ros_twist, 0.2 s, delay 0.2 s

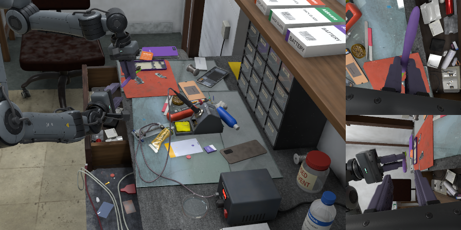R 355 -53 126, 47 87 -11, 17 -22 -96, 40. L 415 72 114, 22 -11 -97, -87 43 -25, 13. Base. Camera 273 -1177 902, 19 77 -61, 98 -19 7

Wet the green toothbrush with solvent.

right_twist: {linear: {x: 0.042, y: 0.080, z: -0.015}, angular: {x: 0.00, y: 0.00, z: 0.00}}
right_gripper: {position: 0.040}
left_twist: {linear: {x: 0.000, y: 0.000, z: 0.000}, angular: {x: 0.00, y: 0.00, z: 0.00}}
left_gripper: {position: 0.000}
cmd_vel: {linear: {x: 0.000, y: 0.000}, angular: {z: 0.00}}
